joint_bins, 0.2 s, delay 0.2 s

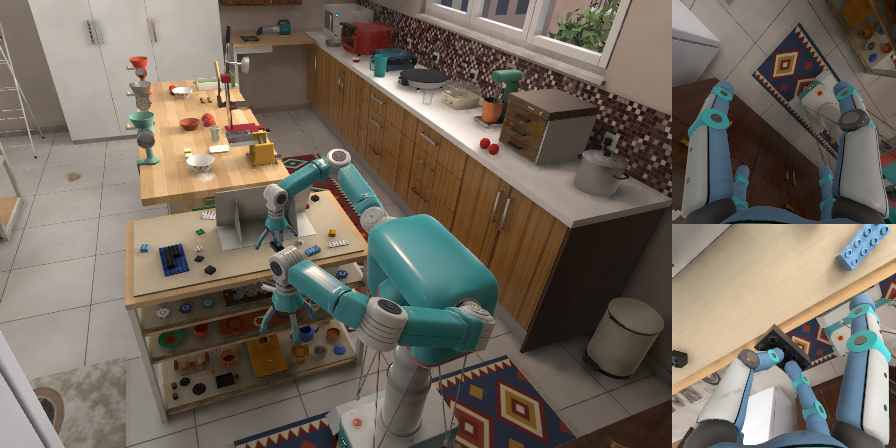R joints 58 109 -59 112 -76 78 98, 361 -506 141, 2 0 -100, -21 98 -1, 7, tips 0 -10 123, 85 0 117, 0 11 124, -85 0 116. L joints 117 32 -83 74 -65 92 -24, 481 34 269, 1 1 -100, 0 -100 -1, 126, tips 0 73 123, 73 0 123, 0 -73 123, -73 0 123. Torso joints 341. Base. Camera 728 883 1202, -34 -76 -56, -92 38 4

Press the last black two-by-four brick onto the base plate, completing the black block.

128 128 128 128 128 128 128 0 128 128 128 128 128 128 128 128 128 128 128 128 128 128 128 128 128 128 128 255 128 128 128 128 128 128 128 128 128 128 128 128 128 165 128 127
